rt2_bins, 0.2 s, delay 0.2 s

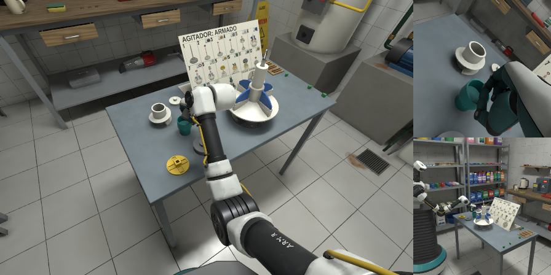R 653 -145 83, 12 6 -99, 91 39 13, 0, tips 17 39 106, 19 51 107, 6 44 67, -10 42 60, -21 40 54. Base. Head -18 42. Camera 137 -28 607, 61 -23 -76, -31 -95 4

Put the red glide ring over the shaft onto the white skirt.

0 138 114 129 126 131 112 252 126 120 133 126 138 134 128 128 129 128 128 129 128 128 129 128 128 128 128 128
